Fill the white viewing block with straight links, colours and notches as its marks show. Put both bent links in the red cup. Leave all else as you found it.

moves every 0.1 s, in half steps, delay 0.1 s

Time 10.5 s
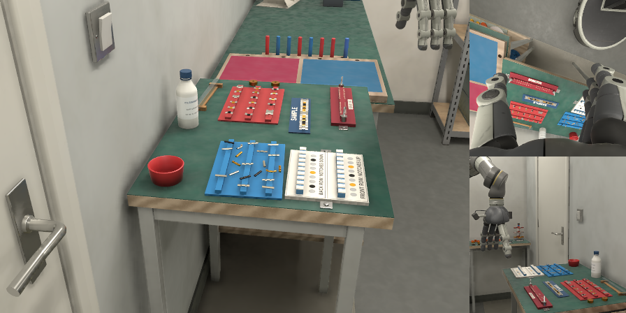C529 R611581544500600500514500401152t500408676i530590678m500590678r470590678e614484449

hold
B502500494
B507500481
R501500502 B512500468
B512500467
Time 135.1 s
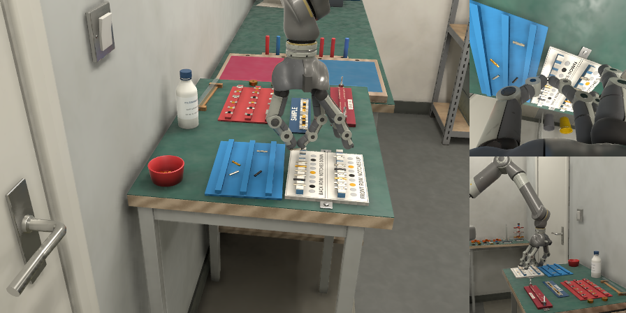C529 R533620477500600493600500505001t500487676i530601673m500511678r470601673e565477424

R516508500502530499500
R514510501500522500500
R507508500500512500500
hold
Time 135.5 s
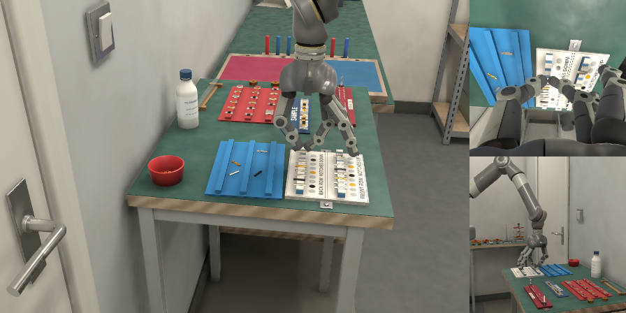C529 R536621477499600493599500485001t500487676i530601673m500511678r470601673e564478423

hold
hold
R500508496
R499514491
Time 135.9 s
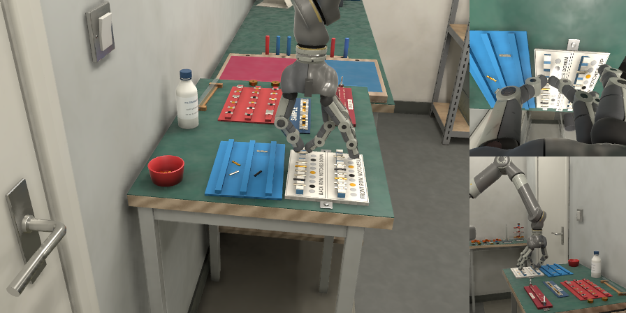C529 R536622477499600493599500484001t500487676i530601673m500511678r470601673e563478423

R499514494
R499508498
hold
hold
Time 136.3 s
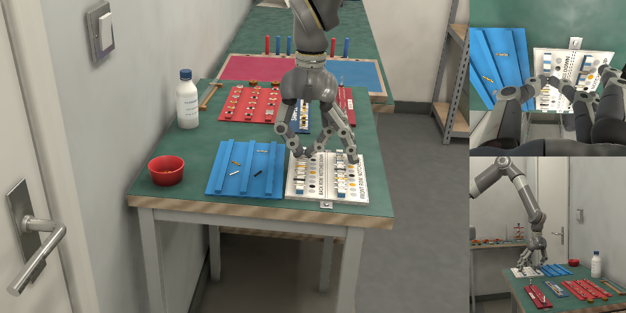C529 R536624476499600493599500484001t500487676i530601673m500511678r470601673e563479423

hold
Rt500504498i500501499m500494497r500502499
Rt500501499i500511494m500498499r500511494
Rt500498500i500516490m500502500r500519487
Rt500497500i500520486m500503500r500519487
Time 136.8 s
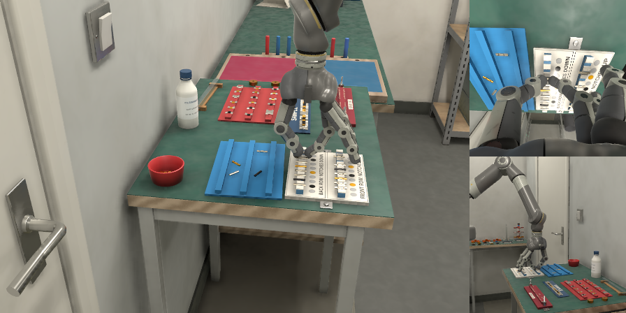C529 R536624476499600493599500484001t500487676i530610668m500511678r470610668e563479423

Rt500496500i500514489m500504500r500514489
Rt500498500i500509493
Rm500501500r500502498
hold
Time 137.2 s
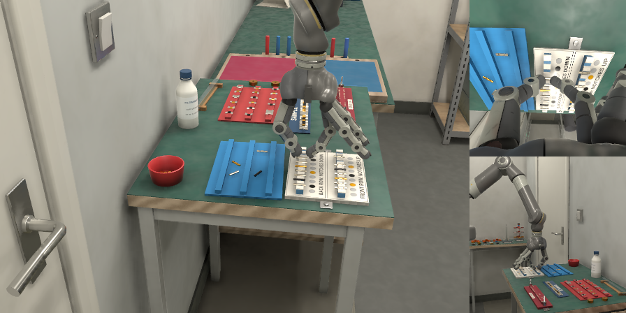C529 R536624476499600493599500484008t500484676i530625657m500515678r470621660e563479423

Rr500503497
Rr500505496
hold
R499492498t500502499m500497499r500503497
R495480499500498500500t500507497i500497502m500490496r500498502
